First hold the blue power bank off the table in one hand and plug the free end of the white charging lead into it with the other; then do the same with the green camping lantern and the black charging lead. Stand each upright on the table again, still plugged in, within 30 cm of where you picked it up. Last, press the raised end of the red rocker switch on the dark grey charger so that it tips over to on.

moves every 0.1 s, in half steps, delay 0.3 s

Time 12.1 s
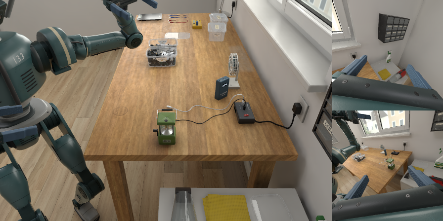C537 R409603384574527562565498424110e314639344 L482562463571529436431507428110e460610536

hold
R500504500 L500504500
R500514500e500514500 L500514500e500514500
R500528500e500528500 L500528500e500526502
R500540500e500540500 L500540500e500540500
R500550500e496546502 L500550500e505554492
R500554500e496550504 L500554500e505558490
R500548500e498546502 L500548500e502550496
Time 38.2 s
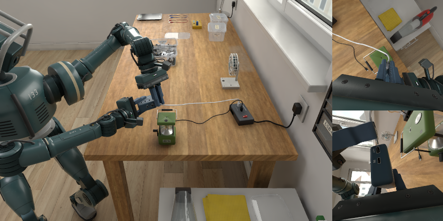C537 R476653470555513582522593471030e384638382 L492644451524593472423501436010e451606535

hold
hold
L492500501
L496502506
L503502514
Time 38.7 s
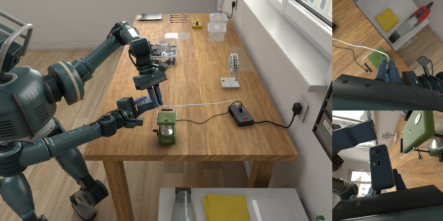C537 R476653470555513582522593471030e384638382 L491644449525593471419503442010e451605535

L510504523
L518506531
L521506538500502500500
L518508548500504498500
L516512553502504498500
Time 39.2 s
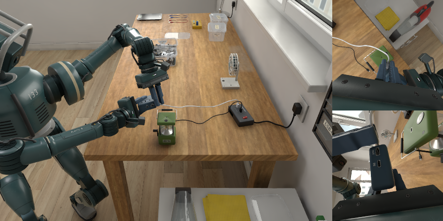C537 R477653471553514584522593471030e385637384 L492645453522593470419501442010e452608537

L510516549502504498500e517602513
L505514540502506498500e535638485
L499514538502506498500e539656457
L493520542
L487520541504502498500e502582478
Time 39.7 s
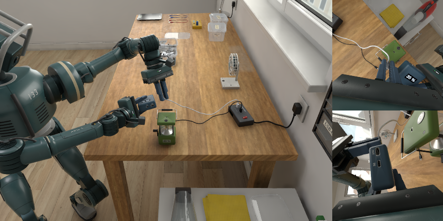C537 R477653471553514584522593471030e385637384 L496648464522593470417502445010e454627542

L487518541504502498500e485542507
R500498500 L487514535e480520521
L490512523502502500500e482510521
L493506514e489504513
L498502506e496502506
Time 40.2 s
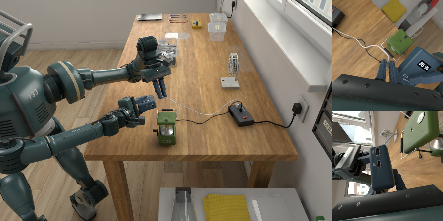C537 R477653471553514584522593471030e385637384 L493652474522593470415503447010e458655536

Le498500504
hold
hold
L496502498
L490502497498498500500
